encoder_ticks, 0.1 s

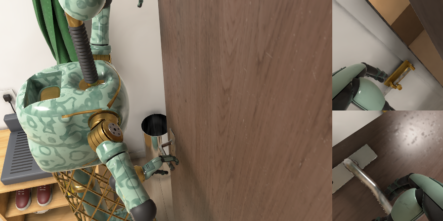R joints 40 59 44 135 -83 98 -68, 260 -151 1016, 72 14 -68, 66 14 74, 47, tips 11 9 105, 18 70 106, 3 66 105. L joints 168 22 78 54 119 116 -146, 291 151 1493, 0 0 -100, -100 0 0, 81, tips 13 10 103, 18 -89 104, 3 -89 105. Torso joints 838. Camera 168 -784 1947, 10 70 -71, 98 -19 -5
2501,2720,2547,3585,1107,3165,1275,47,11,9,105,18,70,106,3,66,105,3960,2303,2938,2661,3401,3363,388,81,13,10,103,18,-89,104,3,-89,105,838

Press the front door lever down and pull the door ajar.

2487,2795,2478,3612,966,3182,1299,51,13,8,104,17,70,106,4,71,105,3960,2303,2938,2661,3400,3362,388,81,13,10,103,18,-89,104,3,-89,105,838
